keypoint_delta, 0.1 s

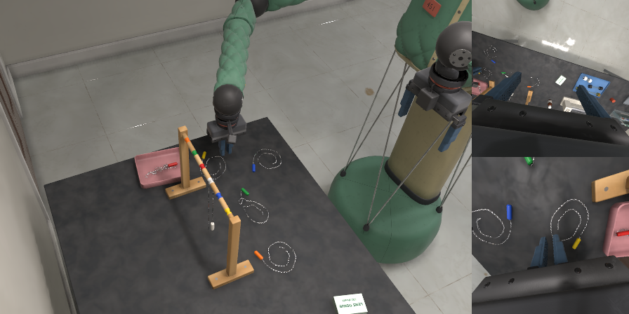R 16 1094 1024, 0 100 0, -92 0 -40, 12. L 434 696 736, 0 100 0, 50 0 -86, 110. Camera 1145, 3 74 67, 100 -4 0

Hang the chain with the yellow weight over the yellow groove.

R499514499501501502500501502 L500500500500500500500500500
